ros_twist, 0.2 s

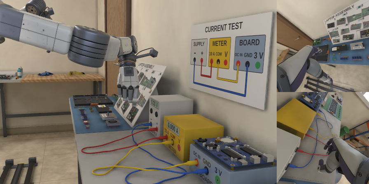R 539 -380 938, 16 14 -98, -63 -75 -21, 24, tips 16 20 107, 17 75 108, 6 43 74, -10 40 66, -22 39 59. L 544 136 1127, 0 0 -100, -100 0 0, 96, tips 15 12 123, 21 -106 124, 4 -106 125, -13 -107 122, -28 -104 102. Base. Camera -143 -1071 1138, 71 69 -16, 70 -71 1

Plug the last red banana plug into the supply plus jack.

right_twist: {linear: {x: -0.035, y: 0.019, z: 0.054}, angular: {x: 0.00, y: 0.00, z: 0.00}}
right_gripper: {position: 0.024}
right_thumb: {thumb_x: 0.000, thumb_y: 0.000, thumb_z: 0.000}
right_index: {index_x: 0.000, index_y: 0.000, index_z: 0.000}
right_middle: {middle_x: 0.000, middle_y: 0.000, middle_z: 0.000}
right_ring: {ring_x: 0.000, ring_y: 0.000, ring_z: 0.000}
right_little: {little_x: 0.000, little_y: 0.000, little_z: 0.000}
left_twist: {linear: {x: 0.000, y: 0.000, z: 0.000}, angular: {x: 0.00, y: 0.00, z: 0.00}}
left_gripper: {position: 0.096}
left_thumb: {thumb_x: 0.000, thumb_y: 0.000, thumb_z: 0.000}
left_index: {index_x: 0.000, index_y: 0.000, index_z: 0.000}
left_middle: {middle_x: 0.000, middle_y: 0.000, middle_z: 0.000}
left_ring: {ring_x: 0.000, ring_y: 0.000, ring_z: 0.000}
left_little: {little_x: 0.000, little_y: 0.000, little_z: 0.000}
cmd_vel: {linear: {x: 0.000, y: 0.000}, angular: {z: 0.00}}
